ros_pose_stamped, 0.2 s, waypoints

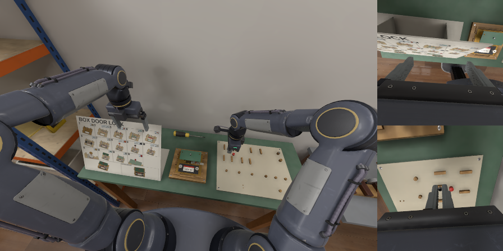R 474 -142 960, 0 0 -100, 100 -1 0, 8. L 404 299 1152, 0 0 -100, 0 -100 0, 110. Base. Camera 51 12 1590, 66 10 -74, 14 -99 0
right_pose: {position: {x: 0.4742, y: -0.1422, z: 0.9596}, orientation: {x: -0.709, y: -0.705, z: 0.001, w: 0.001}}
right_gripper: {position: 0.0076}
left_pose: {position: {x: 0.4039, y: 0.2990, z: 1.1521}, orientation: {x: 1.000, y: 0.000, z: -0.001, w: 0.000}}
left_gripper: {position: 0.1100}
base: {forward: 0.0000, left: 0.0000, turn_left: 0.000}

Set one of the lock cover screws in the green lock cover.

right_pose: {position: {x: 0.4693, y: -0.0858, z: 0.9595}, orientation: {x: -0.709, y: -0.705, z: -0.001, w: 0.002}}
right_gripper: {position: 0.0000}
left_pose: {position: {x: 0.4038, y: 0.2989, z: 1.1521}, orientation: {x: 1.000, y: 0.000, z: 0.000, w: 0.000}}
